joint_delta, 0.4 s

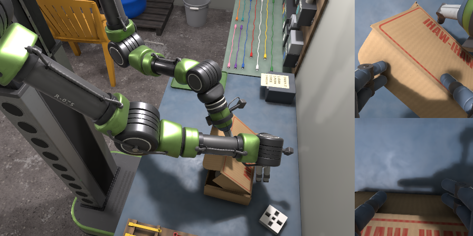R joints -13 31 47 43 -69 83, 648 -21 841, 14 3 -99, 8 -100 -2, 79, tips 0 -49 146, 12 48 147, -12 48 147. L joints -29 3 106 7 -69 148, 507 7 954, 18 16 -97, 56 -83 -3, 77, tips 0 48 145, 12 -47 147, -12 -47 146. Torso joints 728. Base. Camera 497 -505 1684, -17 59 -79, 97 23 -4

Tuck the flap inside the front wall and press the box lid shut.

R497490518497499512501t500500500i500500500m500500500 L563470502646553428501t500500500i500500500m500500500 B500500500
